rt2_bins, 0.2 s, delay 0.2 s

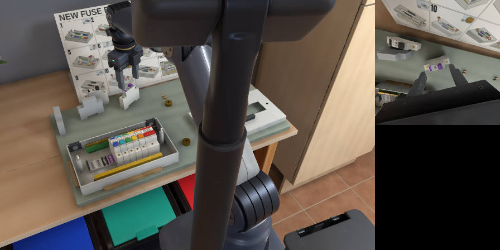R 623 121 116, 0 0 -100, 58 -81 0, 59. Camera -290 292 806, 66 -28 -70, -36 -93 3

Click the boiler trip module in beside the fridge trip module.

0 127 129 119 128 128 128 118
